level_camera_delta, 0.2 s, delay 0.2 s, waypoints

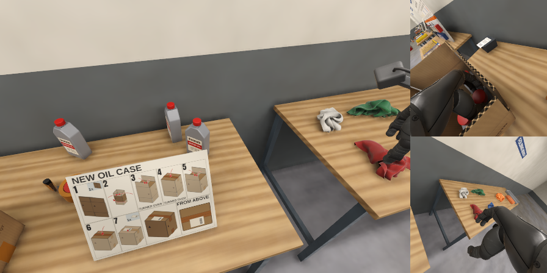R 367 263 256, 9 99 11, 64 -14 75, 58, tips 15 10 125, 24 83 125, 6 83 125, -10 40 66, -22 39 60. L -720 496 238, 2 99 17, 99 0 -14, 27, tips 14 -26 124, 25 -67 125, 5 -68 125, -10 -43 56, -22 -42 51. Base. Head 0 43. Camera 1484, 0 69 73, 100 0 0

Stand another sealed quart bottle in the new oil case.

R500500500500499500499t500500500i500500500m500501500r500500501l500500500 L500512500500500500486t505457479i495524491m500523490r500501500l501500500 B500500501 E499500
